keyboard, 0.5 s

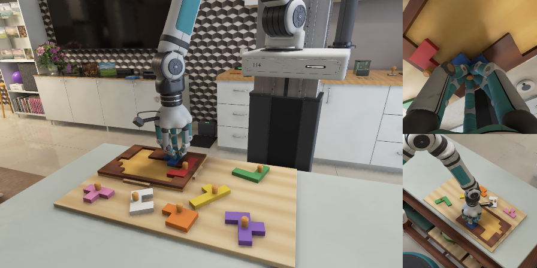R -86 329 653, 1 100 -1, 42 0 91, 8, tips 0 -13 146, 12 -4 146, 7 9 146, -7 9 147, -12 -4 147. Camera 376, -1 38 92, 100 3 0

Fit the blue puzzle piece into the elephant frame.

> d1 s1 z16 thumb 0 -21 7 index 27 -9 12 middle 16 22 10 ring -16 24 12 little -27 -9 12
